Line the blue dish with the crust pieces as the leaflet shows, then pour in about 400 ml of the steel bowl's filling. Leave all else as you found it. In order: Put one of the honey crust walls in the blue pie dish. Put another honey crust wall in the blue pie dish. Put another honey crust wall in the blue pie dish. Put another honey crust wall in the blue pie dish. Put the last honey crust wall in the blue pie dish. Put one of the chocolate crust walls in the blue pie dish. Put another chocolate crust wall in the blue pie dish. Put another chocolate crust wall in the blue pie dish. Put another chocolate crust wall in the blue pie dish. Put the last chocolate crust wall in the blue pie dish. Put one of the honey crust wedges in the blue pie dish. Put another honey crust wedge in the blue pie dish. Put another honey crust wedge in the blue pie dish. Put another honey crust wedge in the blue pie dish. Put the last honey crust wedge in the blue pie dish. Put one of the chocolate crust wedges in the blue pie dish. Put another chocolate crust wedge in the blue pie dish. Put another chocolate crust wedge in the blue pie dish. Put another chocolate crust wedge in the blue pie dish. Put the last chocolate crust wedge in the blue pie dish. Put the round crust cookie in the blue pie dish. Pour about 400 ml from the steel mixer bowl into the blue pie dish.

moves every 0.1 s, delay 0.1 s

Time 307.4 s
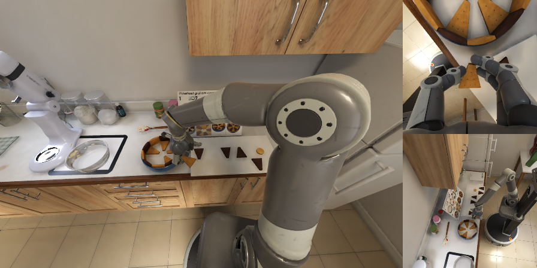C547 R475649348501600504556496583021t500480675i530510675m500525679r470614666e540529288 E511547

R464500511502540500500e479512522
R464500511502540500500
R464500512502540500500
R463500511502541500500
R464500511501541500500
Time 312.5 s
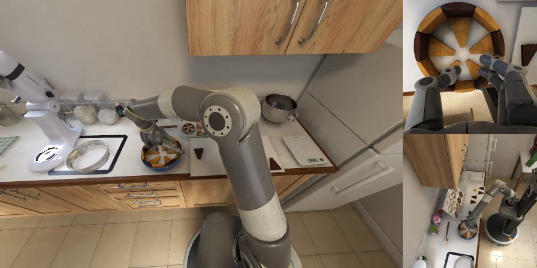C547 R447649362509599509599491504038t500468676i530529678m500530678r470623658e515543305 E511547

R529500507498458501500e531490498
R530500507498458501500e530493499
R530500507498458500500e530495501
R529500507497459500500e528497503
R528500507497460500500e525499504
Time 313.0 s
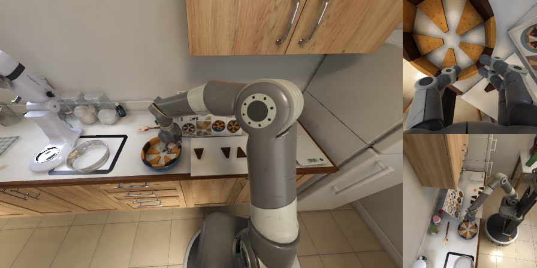C547 R463649366500600510564493576038t500468676i530529678m500530678r470623658e532538304 E511547

R527500508498460499500e525501504
R528500508498460499500
R528500507498460499500
R528500507498459498500
R528500507498459497500
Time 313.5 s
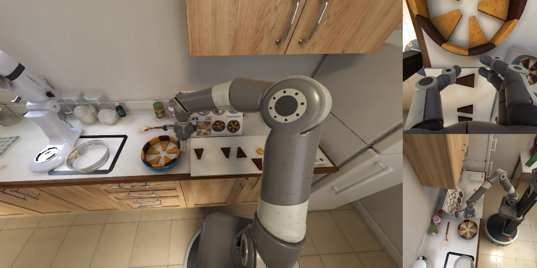C547 R478649369496600504491496599038t500468676i530529678m500530678r470623658e546539306 E511547

R528500507499459498500
R528501507499458498500e522507506
R527502507500459497500e521508507
R523506507500466498500
R517512504500474498500
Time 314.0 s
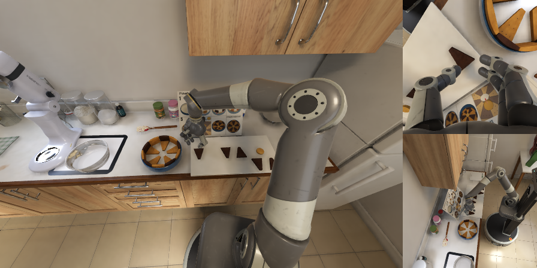C547 R493650373498600500423499563038t500468676i530529678m500530678r470623658e558542308 E511547

R510512502500484499500
R503509501
R501505500500499499500
hold
hold
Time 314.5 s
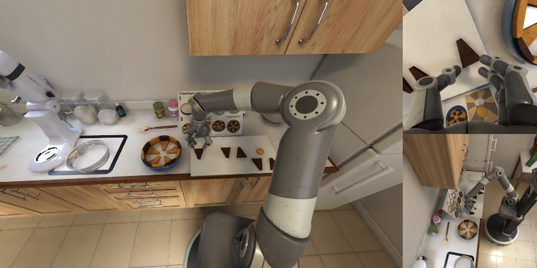C547 R497655374500600500411500546038t500468676i530529678m500530678r470623658e561544311 E511547

R500503500t500498500i500502500m500502500
R500506499t500491500i500510500m500509500
R500510499
R500512499
R500513499
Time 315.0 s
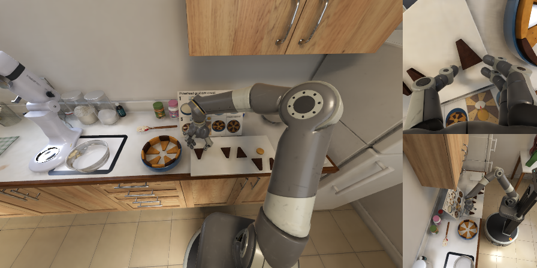C547 R497658374500600500412500547052t500461676i530537678m500537678r470623658e561545312 E511547

R499513499
R500510499
R501506500
R501503500
R500502500
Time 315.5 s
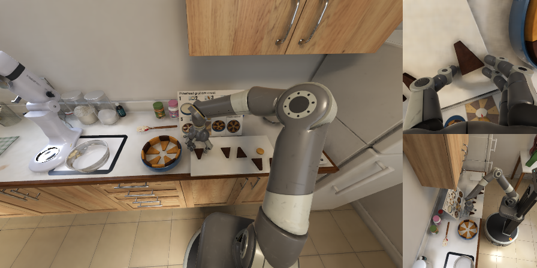C547 R497663374500600500412500547056t500459676i530539678m500538678r470623658e561547315 E511547

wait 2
Rt500504500i500496500m500496500
Rt500511500i500489500m500489500
Rt500503500i500498500m500497500r500500499
Rt500504499i500498500m500497499r500497502
Rt500504499i500498500m500497499r500496503
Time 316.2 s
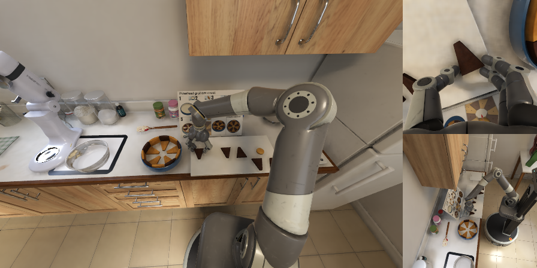C547 R497664374500600500412500547043t500465676i530532678m500532678r470623659e561547315 E511547

Rr500498502
Rt500503500
Rr500502498
R500500499t500502500r500501499
R501500493i500498500
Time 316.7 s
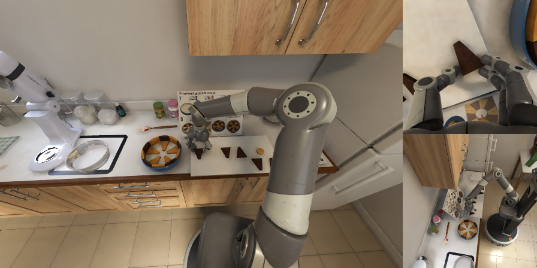C547 R497664374500600500412500547039t500468675i530532678m500530677r470616664e561547315 E511547

R501500484500501500500
R502500475500502500500
R503500468500503500500m500498500
R504500465500503500500e504486479
R503500464500503500500
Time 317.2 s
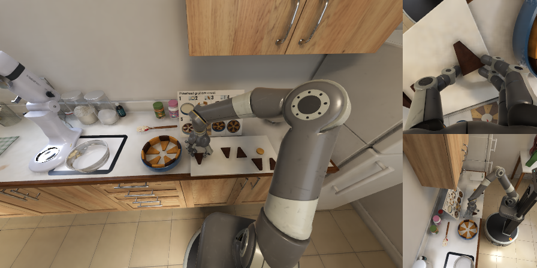C547 R498664363500600500413500549038t500468676i530531678m500530677r470614666e561542308 E511547

R503500465499503500500i500497499
R503500466499503500500t500502499
R502500471499503500500
R502500478499502500500
R501500487
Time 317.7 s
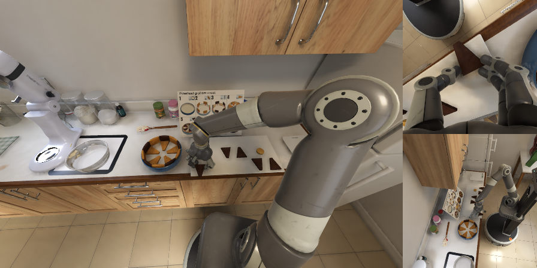C547 R500663345500600500416500554038t500468675i530531678m500529678r470614666e561534295 E511547

R501500494500501500500
R501500497
R500500499
hold
hold
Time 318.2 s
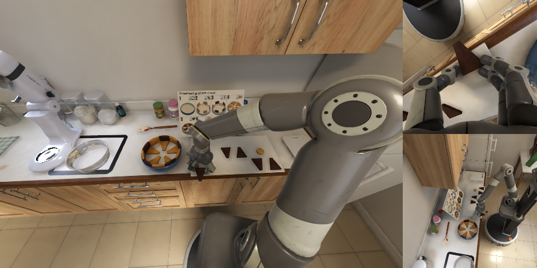C547 R500664341500600500417500556037t500468675i530531678m500529677r470614666e560532292 E511547

Rt500502500i500499500r500502498
R500498500t500501500m500499500r500501499
R500495500t500499500i500501500m500501500r500501499
R500493499500499500500t500498500i500502500m500502500
R500492497500495500500m500503500
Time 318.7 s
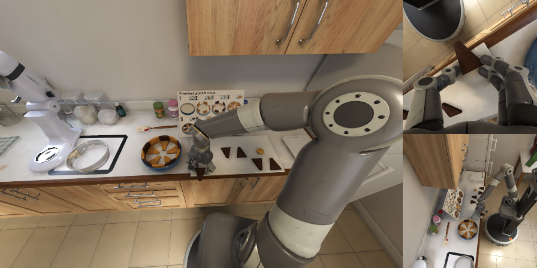C547 R500662341500600500417500555038t500468675i530531678m500529678r470611668e560532291 E511547

R499493493501490499500t500498500m500503500r500507495e503497492
R498497485502481499500t500498500i500501500m500503500r500510493
R497500478503472499500r500507494
R497502475504469499500r500505495
R497504477504471499500r500505496
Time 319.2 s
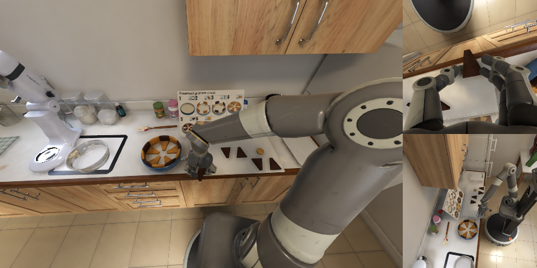C547 R499660333501600505403500523045t500465675i530533678m500533678r470616665e561530285 E511547

R498509487503482500500r500506495
R499512496501493500500r500506495
R500509499r500506495
R500504499
Rr500503497
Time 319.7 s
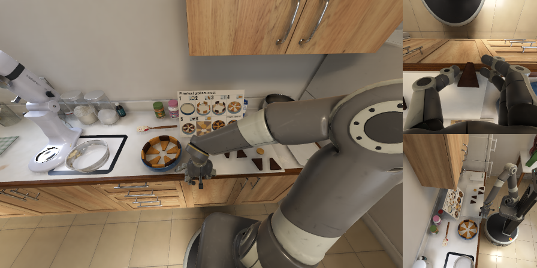C547 R498664328500600508400500500045t500465675i530533678m500533678r470623659e561529284 E511547

R500501500
Rr500502498
R500500500r500504496
Rt500503500i500496500m500497500r500503497
Rt500511500i500489500m500489500
Ri500489500
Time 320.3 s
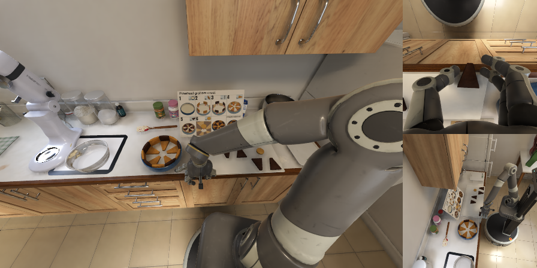C547 R498665328500600508400500500044t500465675i530532678m500533678r470622660e561529284 E511547

Rt500511500i500488500m500489500
Rt500501500i500499500m500499500
Rt500504499i500497499m500497499r500502498
Rt500507497i500495498m500494498r500498502
Rt500510497i500493498m500492498r500494505
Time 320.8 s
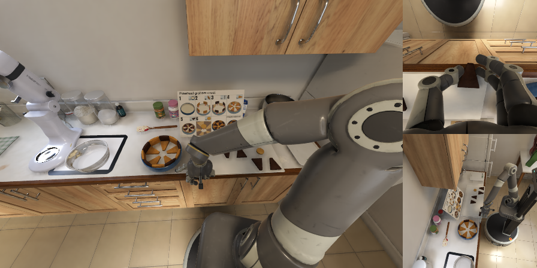C547 R498665328500600508400500500025t500475675i530521678m500523678r470620661e561529284 E511547

R500499500t500509497i500494498m500491498r500492506
R500497500i500496499m500490497r500492506
R500494500t500508498i500497499m500488497r500494504
R500487500r500495503
R501482500t500508498i500498500m500487496r500495503
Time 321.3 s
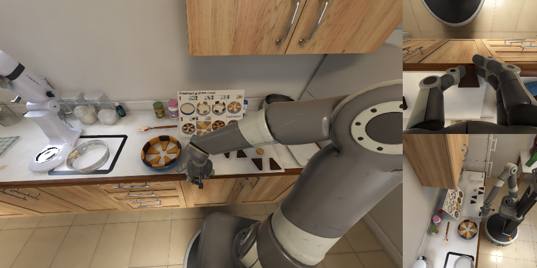C547 R498663328500600508400500500021t500479674i530513675m500523678r470611668e561529283 E511547

R501481500t500509498i500498500r500494503
R500483500t500509497m500486495r500494503
R500490500i500498500r500494503
Rt500510497m500485496r500494503
hold
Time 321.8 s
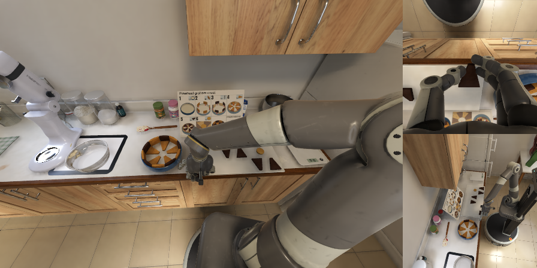C547 R498655328500600508400500500020t500479675i530511675m500523678r470602673e565528277 E511547

Rr500495502
Ri500499500m500484495r500508496
Rr500508496
Rr500508496
Rr500508495
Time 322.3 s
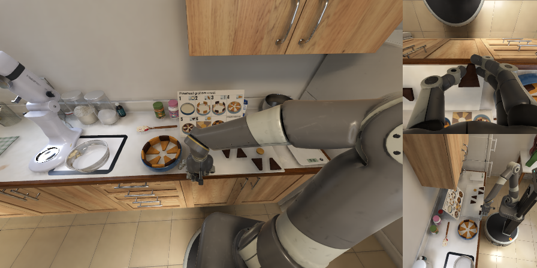C547 R498655328500600508400500500020t500480675i530509675m500524679r470603672e565528277 E511547

Rr500508495
Rr500508495
Rr500507495
Rr500507495
hold
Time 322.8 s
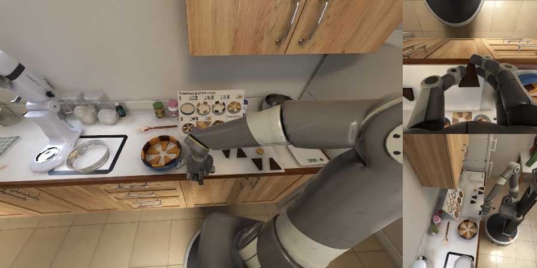C547 R498655328500600508400500500020t500480675i530509675m500524679r470614666e565528277 E511547

hold
R497490503500501500500
R492481507499503500500
R487486512498504501500e488498503
R483495516498505501500e480499510
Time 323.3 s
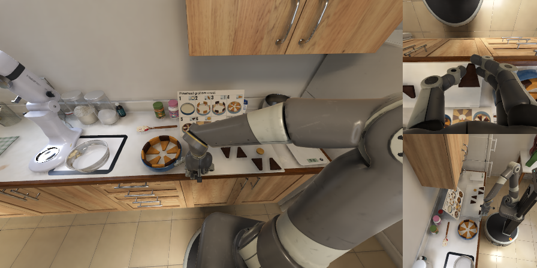C547 R497650330500600508400500502020t500480675i530509675m500524679r470619662e565528277 E511547

R480498518498506501500e488504522
R479498519498506501500e499511533
R477499522498507502500e504518544
R472500526498509502500e498520545
R468500530498510502500
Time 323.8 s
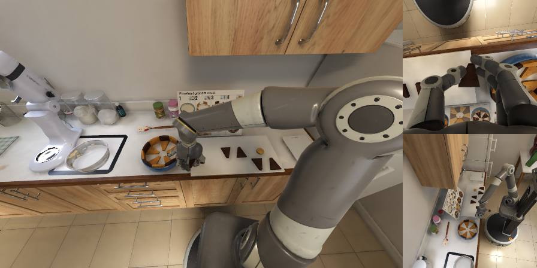C547 R485649340498600503401498514020t500480675i530509675m500524679r470619662e560533292 E511547

R463500533497511503500
R460500536497512504500
R459500538497513504500
R460499537498513504500e476526532
R461499536498512504500
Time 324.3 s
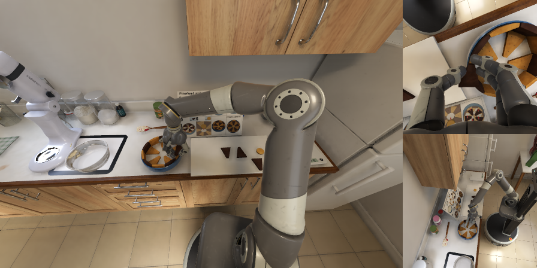C547 R465649358494600497407495536020t500480675i530509675m500523679r470619662e549545314 E511547

R466500532499510504500
R474500524500508503500
R483500516500506503500
R491501509
R497502504
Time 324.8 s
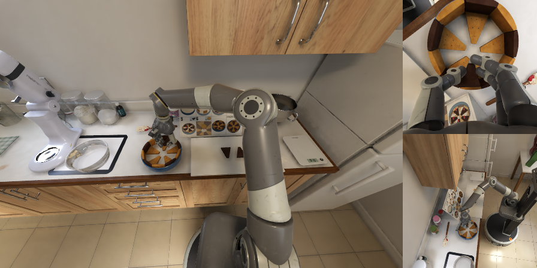C547 R448649374488599495415493552020t500480675i530509675m500524679r470619662e537557326 E511547

hold
hold
hold
hold
R500503499500501500500
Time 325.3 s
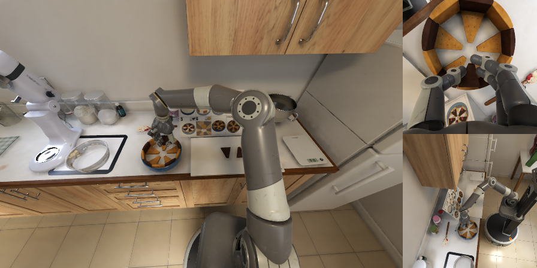C547 R447650375487599495415492552020t500480675i530509675m500523679r470619662e537557326 E511547

R500507498
R501512499
R501515500
R501516502
R502514503
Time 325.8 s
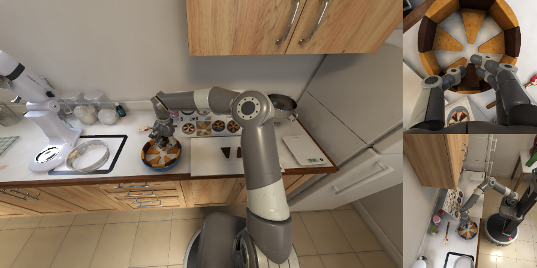C547 R447655374487599495416492553020t500480675i530509675m500523679r470619662e537559327 E511547

R502512502
R502509502
R501506501
R501504501
hold
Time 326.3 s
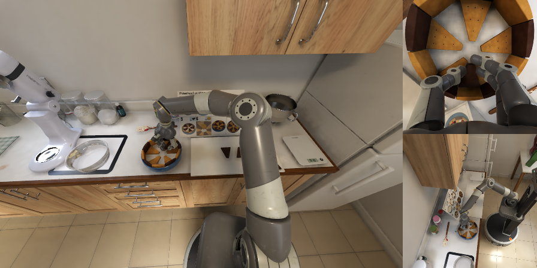C547 R448661375487599495416492553020t500480675i530509675m500523679r470619662e537561329 E511547

R501501501
hold
hold
Rt500507498m500488496r500502498
Rt500502499m500496499r500501499
R500500500t500499500i500501500m500501500r500500501
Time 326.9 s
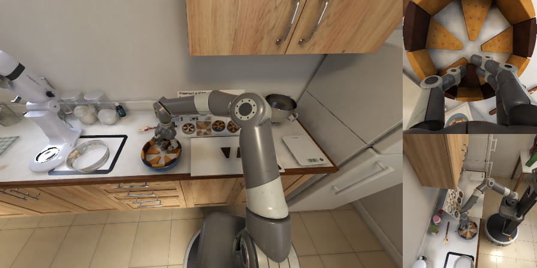C547 R448662376487599495416492553021t500480675i530509675m500524679r470620661e537562330 E511547

Rt500498500i500502500m500502500
Rt500496500i500504500m500503500r500499501
Rt500495500i500505500m500503499
Rt500489500i500515502m500507499r500502498
Rt500488500i500515502m500503499r500504497
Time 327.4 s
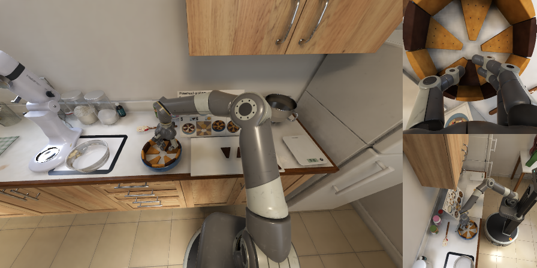C547 R448662376487599495416492553028t500476675i530513675m500528679r470619662e537562330 E511547

Rt500488500i500513502r500504496
Rt500490501m500499500r500505496
R500499500e503502502
R500490500i500502501m500499500
R502479500t500498501
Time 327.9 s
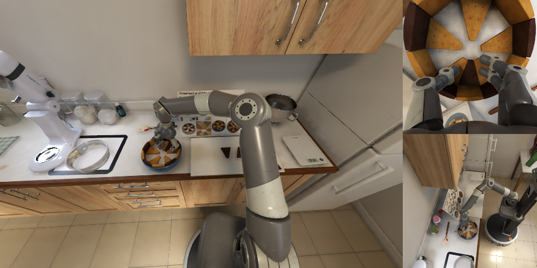C547 R448661376487599495416492553044t500463676i530528678m500530678r470624657e537562330 E511547

R510470500t500504500
R522470500501499499500t500506500
R540481500501499498500
R553494500500499498500t500504500
R559499500500499498500e536486484
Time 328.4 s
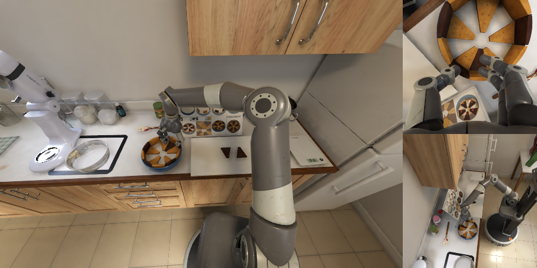C547 R462649376489599497415492552040t500467676i530530678m500530678r470625657e544553323 E511547

R560500500500499497500e534488483
R560500500500499497500e530488481
R560501500500499497500e528488480
R560500500500498497500e526489479
R560500500500498497500e523490478
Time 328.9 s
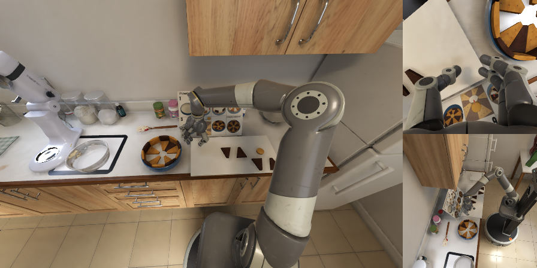C547 R495649376493600498414495550038t500468676i530530678m500530678r470624657e563546312 E511547

R560500500500499497500e521492478
R559500500501499497500e520493479
R559500500501499496500e518493480
R556501500
R543508500500499498500
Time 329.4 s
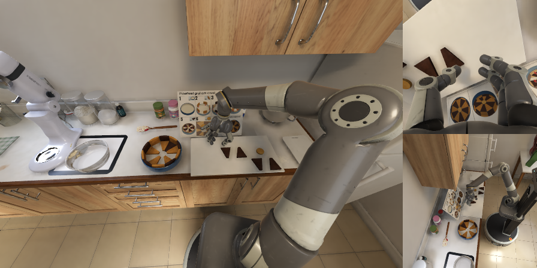C547 R528649376498600500412498548038t500468676i530530678m500530678r470624657e575541300 E511547

R528514500500499498500
R513513501
R504509501
hold
hold
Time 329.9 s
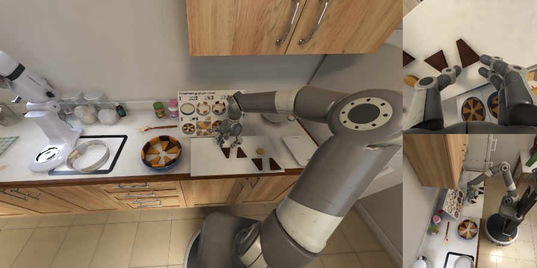C547 R539655376499600500412500547038t500468676i530530678m500530678r470624657e580542298 E511547

hold
R500503499t500492500i500508500m500508500
R500507499t500491500i500509500m500509500
R500510499
R500512499
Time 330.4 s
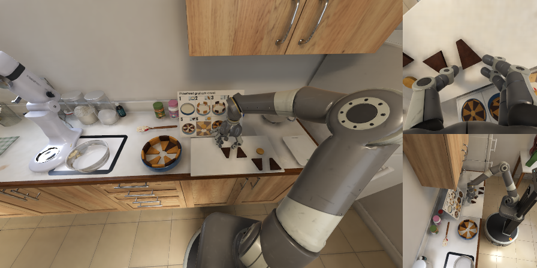C547 R539657376500600500412500547051t500462676i530536678m500537679r470624657e580542298 E511547

R500513499
R501513499
R501510500
R500506500
R499503500
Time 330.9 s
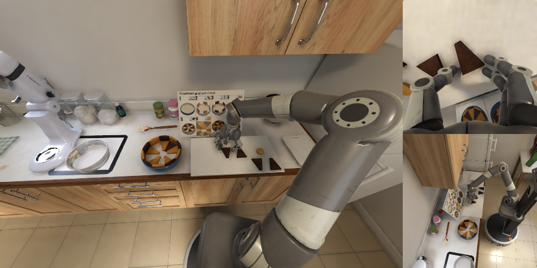C547 R539663376500600500412500547056t500460676i530538678m500539678r470624657e581544301 E511547

R500502500
hold
hold
Rt500509500i500491500m500491500
Rt500502500i500498500m500498500
Rt500504499i500497499m500497499r500496503
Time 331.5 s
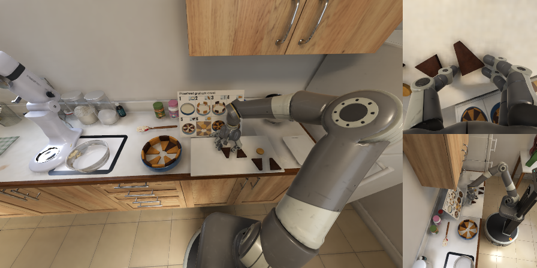C547 R539664376500600500412500547050t500462676i530535678m500535678r470624657e581545301 E511547

Rt500504499i500498499m500497499r500494505
R498501497r500493506
R496500491500501500500r500492506
R493500483
R490500476500502500500i500498500e497491487
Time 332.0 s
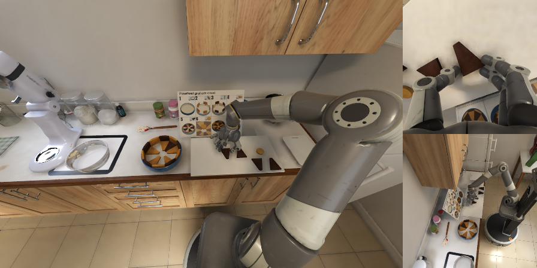C547 R538664373500600500412500548042t500466675i530532677m500532677r470615665e581544300 E511547

R489500472500503500500t500501500m500499500r500497502e496490484
R488500470500503500500e493488483
R488500469r500498502
R488500470500502500500t500502500m500499500
R488500470500503500500
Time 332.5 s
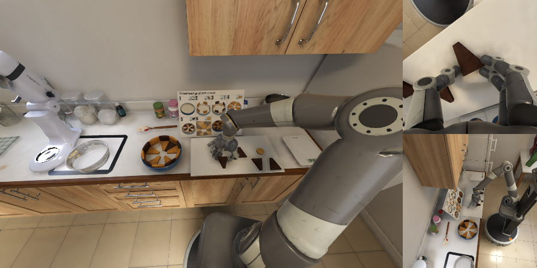C547 R532664357500600501414500551041t500467675i530531677m500531677r470612667e577537292 E511547

R488501470499503500500i500499500r500500499
R490501475i500498500m500499500r500501499
R492501481499501501500r500500499
R495501487r500499500
R497500492500501500500m500499500
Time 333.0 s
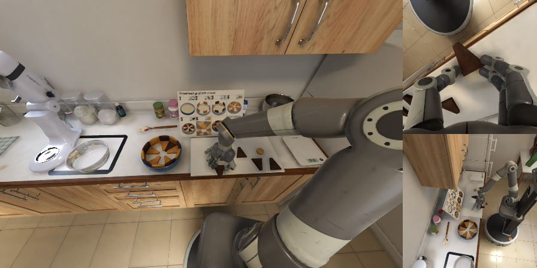C547 R526664344500600500417500555040t500468675i530531678m500531677r470611667e571531283 E511547

R498500496
hold
Rt500502500
hold
Rm500499500
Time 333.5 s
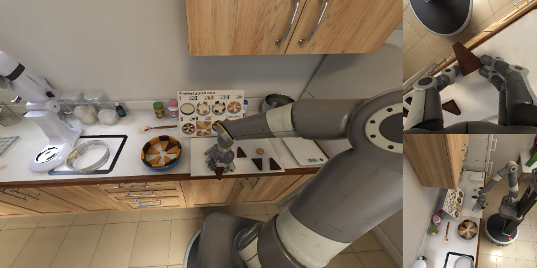C547 R525664342500600500417500556040t500468676i530531678m500531677r470610668e569530281 E511547

Rt500501500i500499500
R500500500t500500499i500499500m500501500
R500498500t500498500i500502500m500502500
R500494500
R500492498500497500500
R500493495500493499500r500507495
R499495489502485499500t500498500m500501500r500509494e502497487
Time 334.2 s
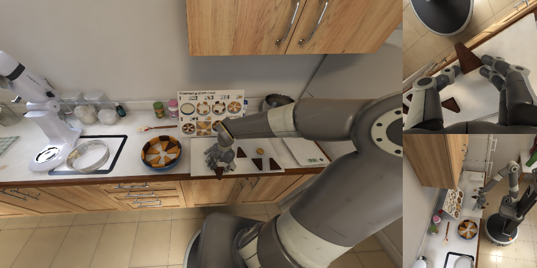C547 R525661341500600500415500553043t500466675i530533678m500532678r470610667e569529279 E511547

R498498482503475499500i500501500r500511492
R498501477504469499500r500508494
R497503476504468499500r500506496
R498506482503475499500
R500511491501487500500r500502499
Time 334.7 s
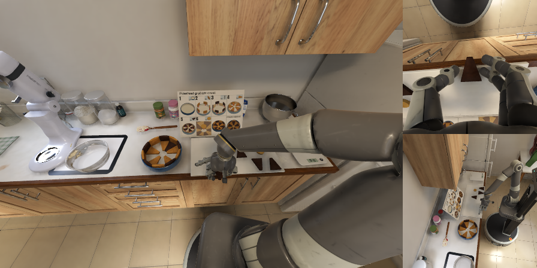C547 R524661331501600508400500505045t500464675i530533678m500533678r470624658e573528270 E511547

R499511498
R499507500500500500500
R500503499
Rr500502498
hold
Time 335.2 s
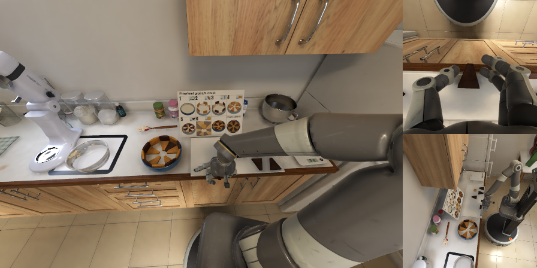C547 R524665329500600508400500498045t500464675i530533678m500533678r470623659e573529271 E511547

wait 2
Rt500507500i500492500m500493500r500502498
Rt500511500i500489500m500489500
Rt500511500i500489500m500489500
Rt500511500i500490500m500490500
Rt500502500i500498500m500499500r500502498
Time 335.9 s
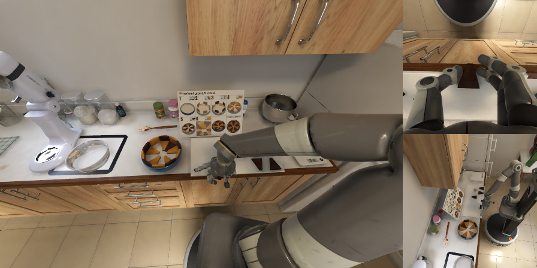C547 R524665329500600508400500498028t500473675i530524678m500524678r470622659e573529271 E511547

Rt500505499i500496499m500496499r500499501
Rt500508496i500494497m500493497r500495504
Rt500509496m500492497r500492507
R500499500t500510497i500494498m500490497r500491507
R500496500t500508498m500489497r500492506
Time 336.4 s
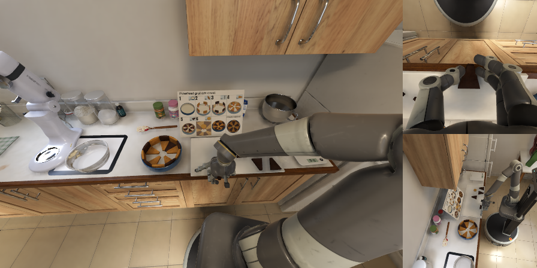C547 R524665329500600508400500498021t500478674i530516676m500522678r470617663e573529271 E511547

R500490500r500493505
R501484500t500508498m500487496
R501482500i500499500r500497502
R500482500t500509497i500498500m500486496r500498501
R500486500
